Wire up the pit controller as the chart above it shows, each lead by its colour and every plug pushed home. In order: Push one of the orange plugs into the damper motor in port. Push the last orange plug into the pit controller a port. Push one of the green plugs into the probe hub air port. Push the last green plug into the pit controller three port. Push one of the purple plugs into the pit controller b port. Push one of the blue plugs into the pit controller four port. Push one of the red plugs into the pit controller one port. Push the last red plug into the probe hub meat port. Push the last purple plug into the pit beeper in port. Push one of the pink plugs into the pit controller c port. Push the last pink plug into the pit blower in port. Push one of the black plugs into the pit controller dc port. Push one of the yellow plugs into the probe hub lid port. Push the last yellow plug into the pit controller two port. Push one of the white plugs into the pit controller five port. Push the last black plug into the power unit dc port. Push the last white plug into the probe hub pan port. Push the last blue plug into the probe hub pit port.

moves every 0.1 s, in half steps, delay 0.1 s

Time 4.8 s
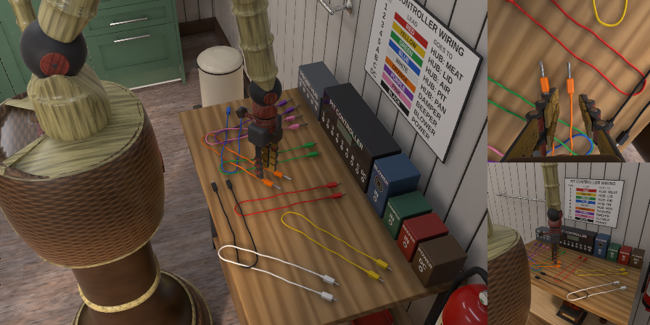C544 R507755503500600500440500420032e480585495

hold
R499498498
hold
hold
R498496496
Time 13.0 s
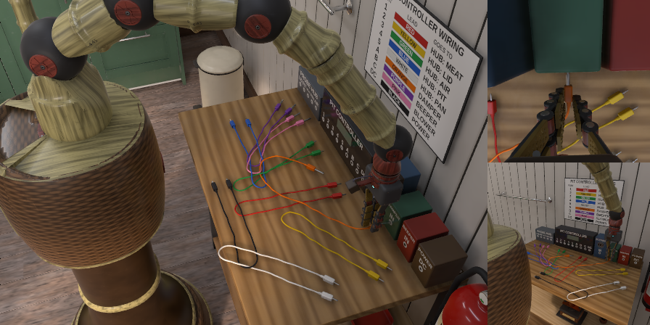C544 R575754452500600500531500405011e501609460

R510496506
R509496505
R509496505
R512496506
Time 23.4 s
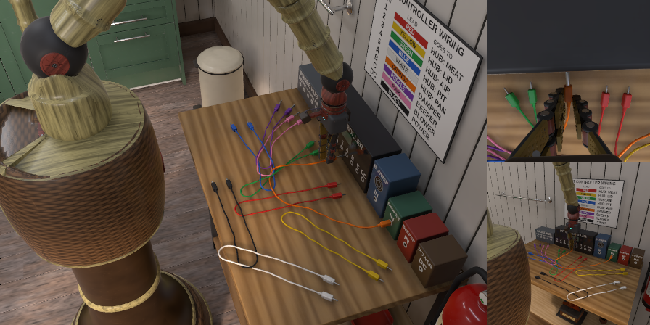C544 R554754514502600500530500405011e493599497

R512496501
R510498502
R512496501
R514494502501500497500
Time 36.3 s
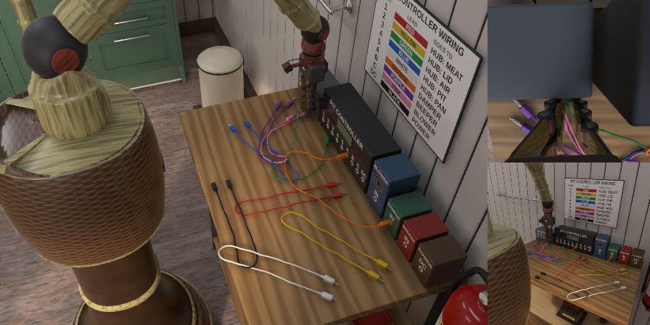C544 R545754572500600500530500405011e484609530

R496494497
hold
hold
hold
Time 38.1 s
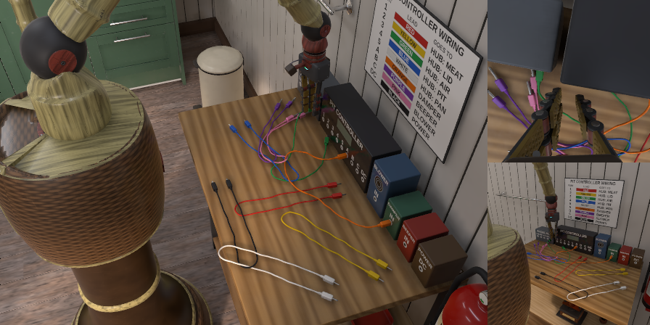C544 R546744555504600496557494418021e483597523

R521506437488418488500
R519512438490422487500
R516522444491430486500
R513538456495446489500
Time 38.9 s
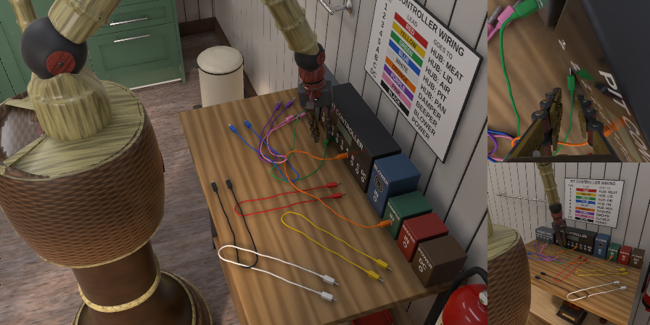C544 R552755539520598496596479481021e486599515

hold
hold
hold
hold
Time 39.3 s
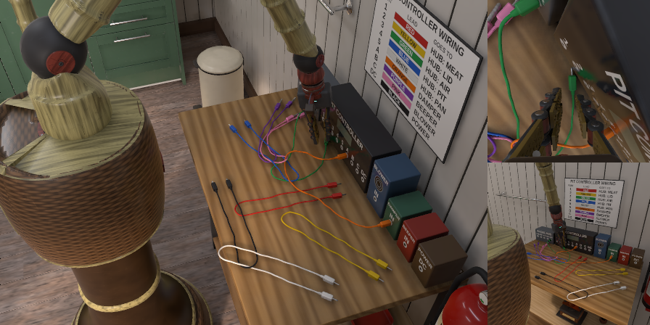C544 R552756539521598496596479480021e486600515

R502500499
R504504498
R505508497500498500500
R505508497
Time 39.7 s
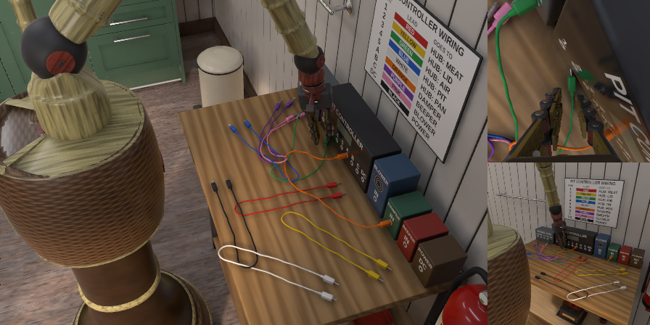C544 R553757539520598496596479481021e486601515

R504506498
R499508498
R499508498
R499508498
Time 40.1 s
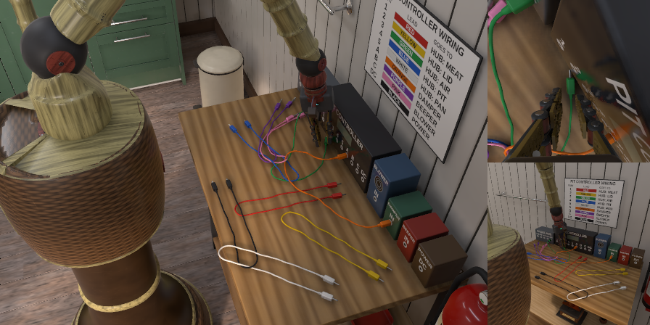C544 R553760539520598496596479481021e487603515

R499504498
R499504498
R496504497
R496504497
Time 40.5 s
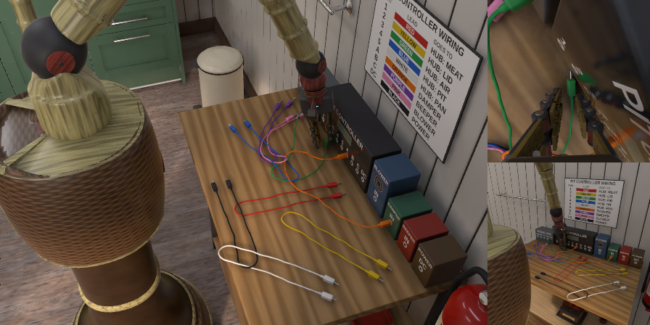C544 R554761539520598496596479481021e488605516

R497496499
hold
R498496496
hold
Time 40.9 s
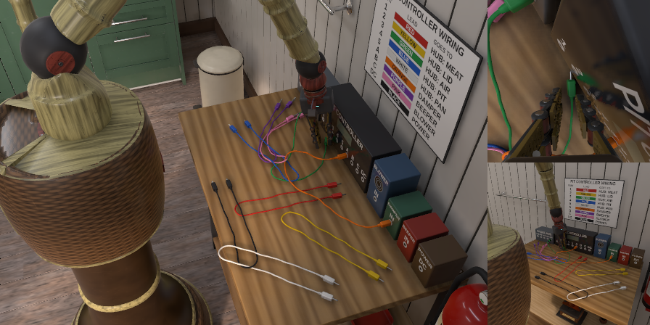C544 R554761539521598496596479481021e488605516

hold
hold
hold
hold
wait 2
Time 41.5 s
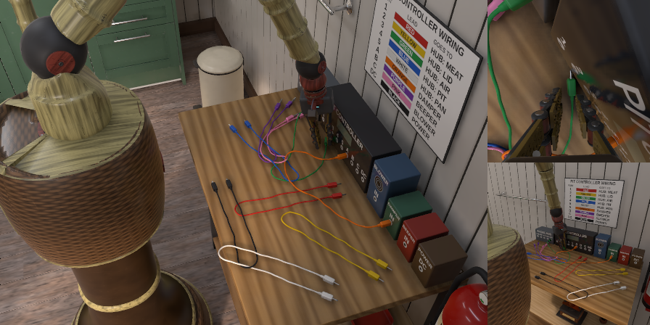C544 R554761539520598496596479481021e488605515

hold
R495498498
R492498497
R488500494
R485500492
R481500492
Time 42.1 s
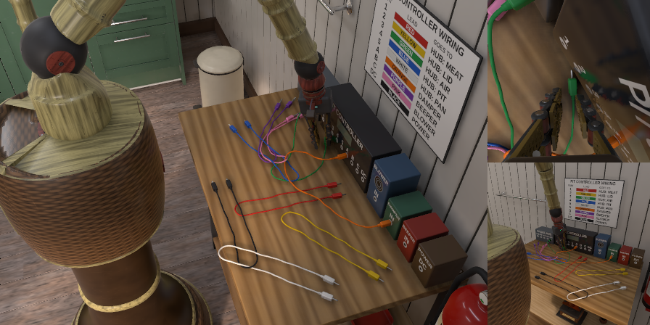C544 R553761539521598496596479481022e487605516

R481502492
R481502493
R483502492
R488498494
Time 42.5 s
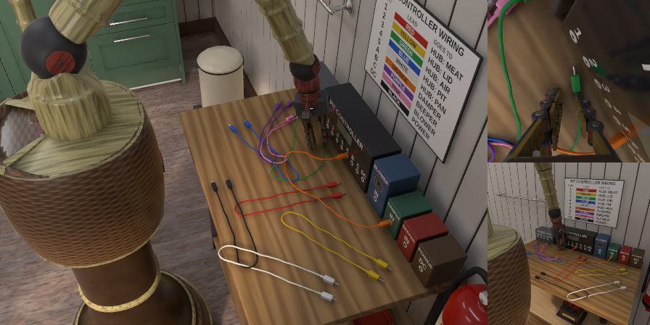C544 R549762537521598496596479481021e486604515

hold
hold
hold
R499484498500500500503
R499472498
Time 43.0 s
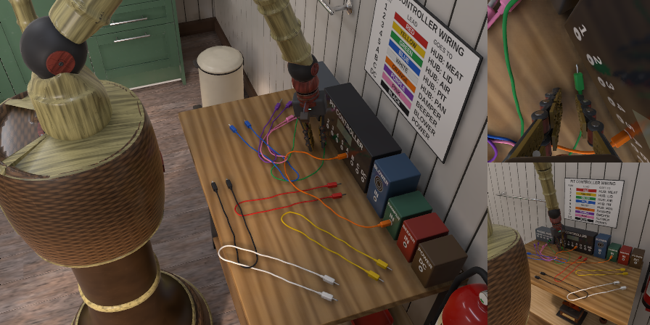C544 R548762537521598496596479481021e486604515

R500460500
R496462497
R499472498
hold
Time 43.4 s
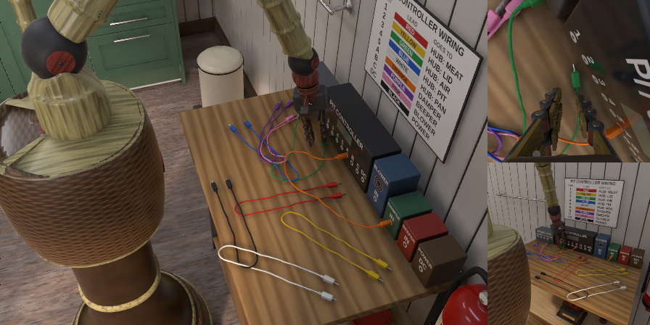C544 R548756537521598496596479481024e485599515

hold
hold
hold
hold
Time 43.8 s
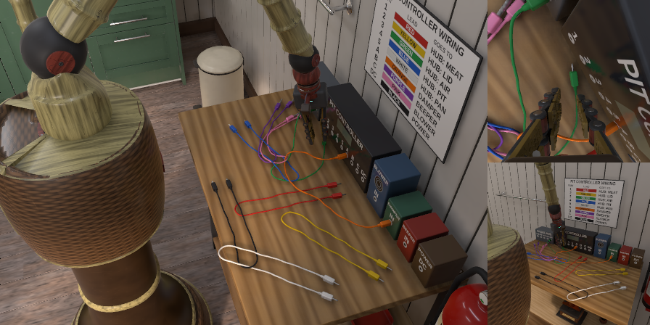C544 R549755537520598496596479481024e485598515

hold
R504494500500496500497
R512494503500492500500
R515496504500488500500
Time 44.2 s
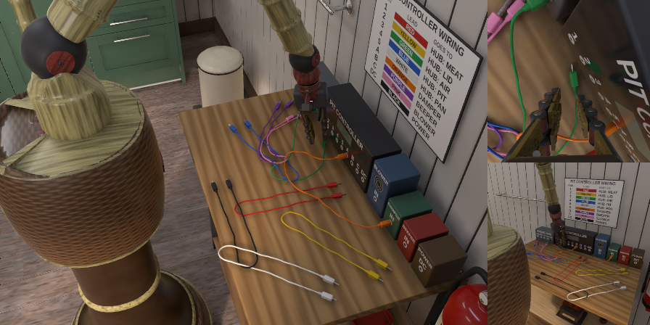C544 R549755538521598496596479483024e485598515

R510502502500486500500
R508502503500488500500
R505504502
R503502501
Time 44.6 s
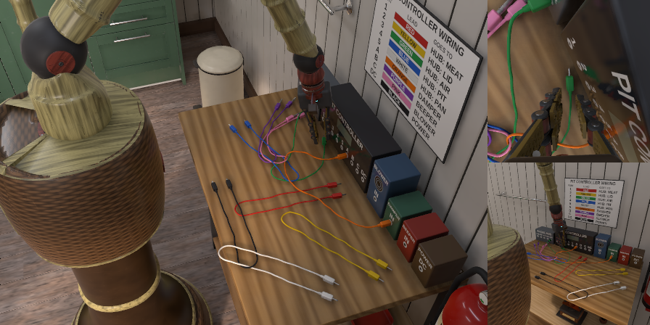C544 R552756539520598498597480491021e486599515

hold
R499496498
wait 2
R499498498
R501504497
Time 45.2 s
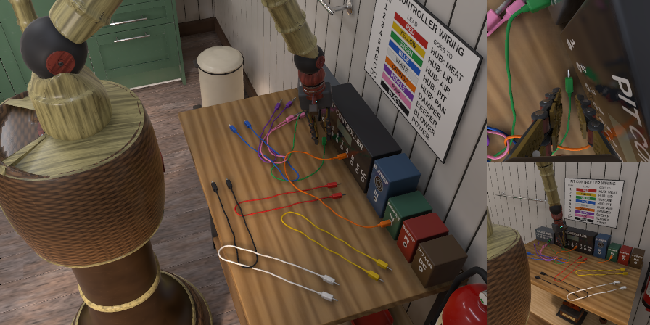C544 R552756539520598498597479491021e487600515

R504508498
R504508498
R502508499
R499508498
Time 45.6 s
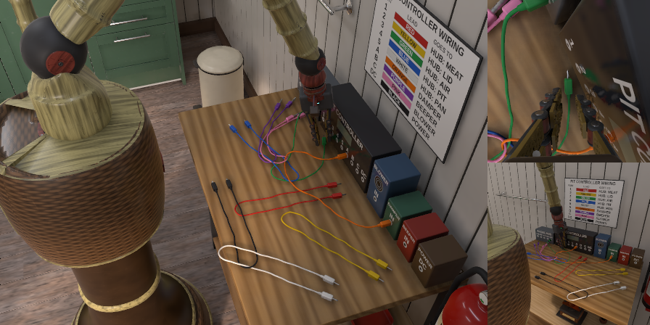C544 R553758539520598498597480491021e487602515

R499508498
R499506498
R498506496
R498504496
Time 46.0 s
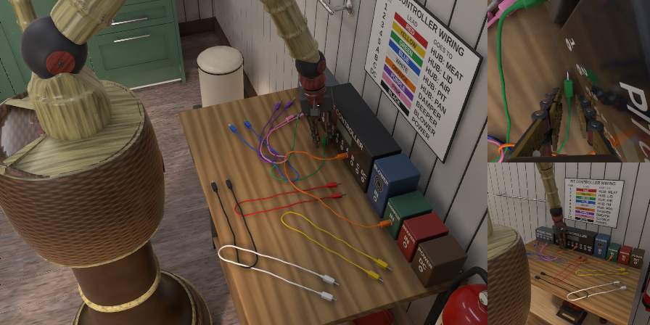C544 R553760539520598498597480491021e488604515

R498504496
R497504499
R497504499
hold
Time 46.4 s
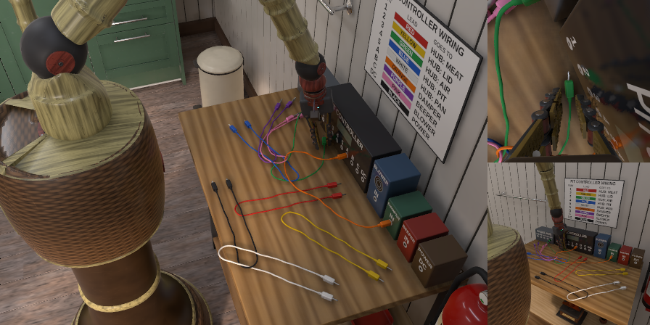C544 R553762539520598498597480491021e488605515

hold
hold
R496496497
R495496498502498499478
hold
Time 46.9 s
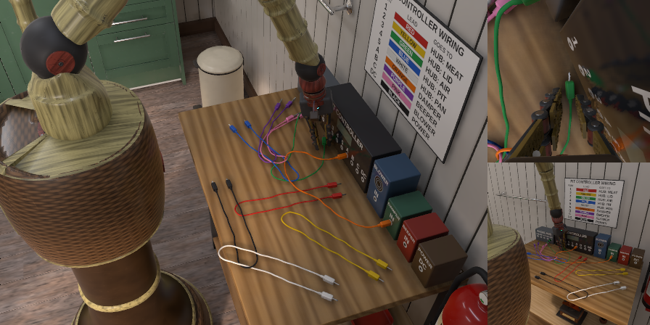C544 R553762539520598498597480491021e488605515

R496496497
hold
hold
hold
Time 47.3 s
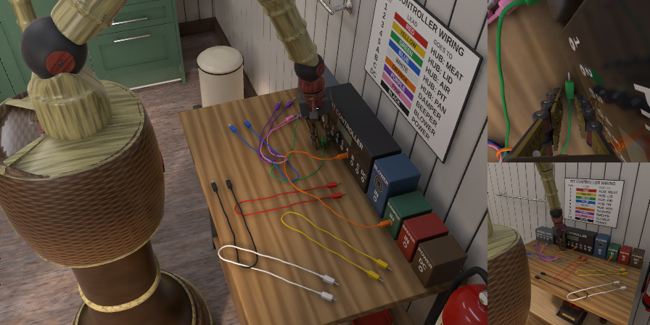C544 R553762539521598499597479492016e488605515

hold
hold
hold
hold
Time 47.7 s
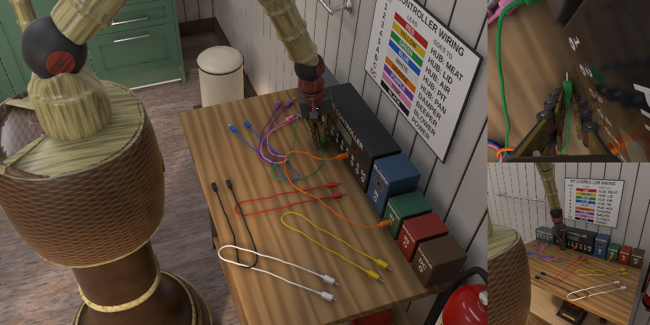C544 R553762539521598499597479492012e488605515

R496496497
R491494495
R485492492
R475492490
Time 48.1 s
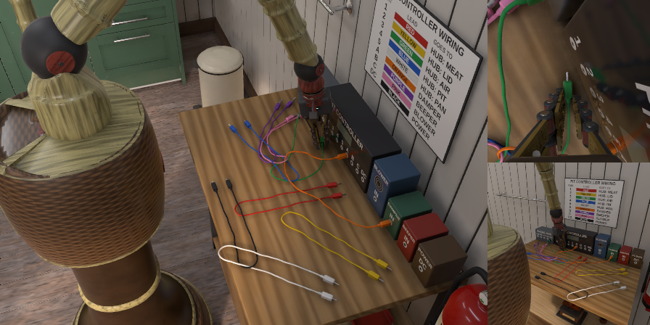C544 R552762539521598499598479492012e488605515

R467492487
R463494487
R463498487
R472500491
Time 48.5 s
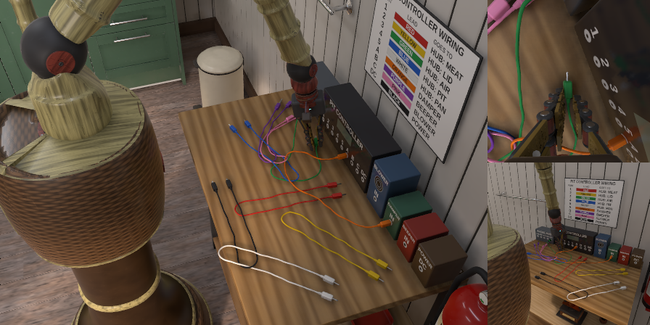C544 R547761537521598499597479492012e486602514

R481502493500500500514
R491500495498500501513
hold
hold
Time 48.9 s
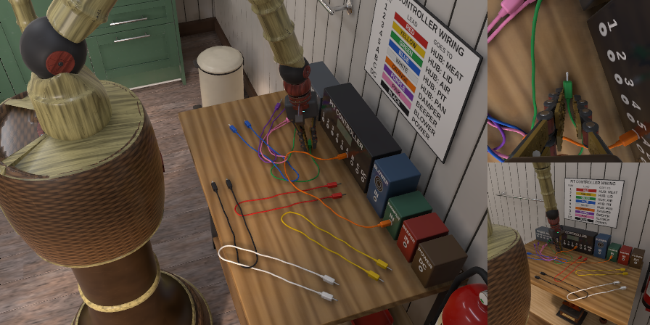C544 R542762536521598498597479492012e484601514

hold
hold
hold
hold
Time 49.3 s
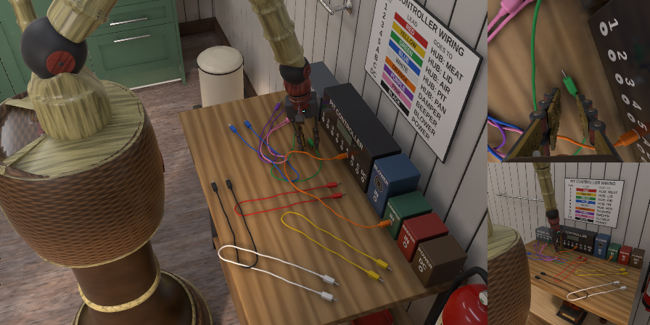C544 R543762536520598498598479492025e484601515

hold
R498486496
R498474496
R499462498
